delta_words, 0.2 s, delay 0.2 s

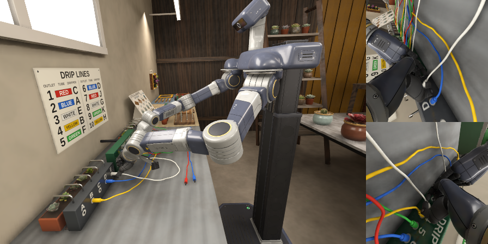R -298 423 766, -66 71 24, -1 31 -95, 0, tips 20 35 107, 20 54 108, 7 45 62, -10 42 56, -22 41 51. L -292 424 634, -67 73 -12, -2 -18 -98, 9, tips 18 -30 107, 18 -64 108, 7 -43 74, -10 -40 66, -21 -39 59. Base. Camera 458, -1 30 95, 100 4 0

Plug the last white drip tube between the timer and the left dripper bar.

R left 1 down 1 away 2 tipaway 0 open 8t497494500i498511499m500499512r500498510l500499507 L right 0 open 1t500500500i500500500m500500500r500500500l500500500 B500500500
